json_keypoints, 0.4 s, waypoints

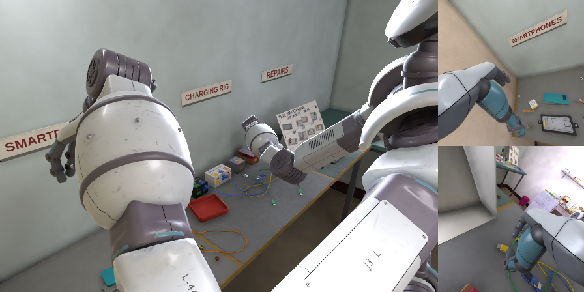R 508 -613 39, -8 -1 -100, -99 -6 8, 19, tips 24 31 133, 26 86 135, 8 54 93. L 621 414 488, 0 0 -100, -99 -17 0, 119, tips 22 14 152, 30 -130 154, 6 -130 154. Base. Camera 137 771 825, 41 -80 -44, -89 -46 0
{"right": {"points": [517.1, -612.3, 158.2, 527.1, -612.1, 37.0, 488.1, -614.6, 40.1], "thumb": [24.3, 30.6, 133.2], "index": [25.8, 86.0, 135.3], "middle": [8.4, 54.2, 92.7]}, "left": {"points": [621.5, 414.6, 608.4, 552.5, 402.4, 488.7, 689.5, 425.8, 488.1], "thumb": [21.5, 13.7, 151.9], "index": [29.9, -129.6, 153.6], "middle": [5.8, -130.1, 154.5]}, "base": [0.0, 0.0, 0.000]}

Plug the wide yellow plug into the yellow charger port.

{"right": {"points": [517.3, -609.6, 124.4, 525.0, -610.2, 3.5, 492.5, -612.8, 5.9], "thumb": [24.3, 34.8, 133.2], "index": [25.8, 79.5, 134.7], "middle": [8.4, 54.5, 92.7]}, "left": {"points": [621.6, 414.4, 608.1, 552.5, 402.3, 488.5, 689.5, 425.6, 487.7]}}
